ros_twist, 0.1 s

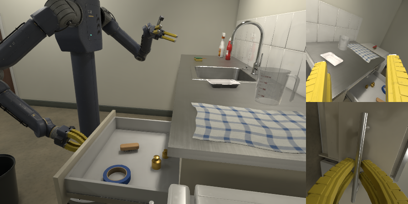R 233 -453 35, 94 2 -34, 34 1 94, 9. L 553 70 554, 68 -73 -7, -65 -65 40, 110. Camera 699 -1206 586, -17 92 -35, 98 19 2

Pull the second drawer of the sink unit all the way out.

right_twist: {linear: {x: -0.100, y: -0.003, z: -0.001}, angular: {x: 0.00, y: 0.00, z: 0.00}}
right_gripper: {position: 0.001}
left_twist: {linear: {x: 0.000, y: 0.001, z: 0.000}, angular: {x: 0.00, y: 0.00, z: 0.00}}
left_gripper: {position: 0.110}
